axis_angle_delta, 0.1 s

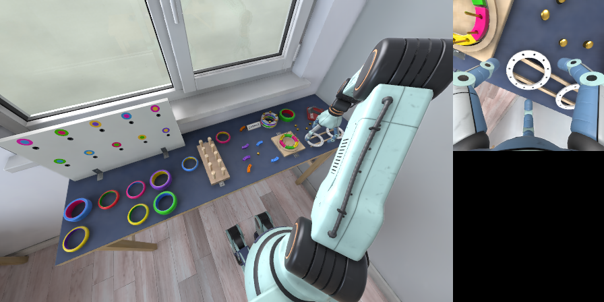R 321 -435 49, 0 1 -100, 2 -100 -1, 106, tips 0 -61 147, 53 30 147, -53 30 147. Base. Camera 43 183 640, 51 -22 -83, -39 -92 0

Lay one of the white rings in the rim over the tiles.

position: 0.0 0.0 -0.3; gripper: 10.7; thumb: 0.0 0.0 0.0; index: 0.0 0.0 0.0; middle: 0.0 0.0 0.0
base: 0.0 0.0 0.0
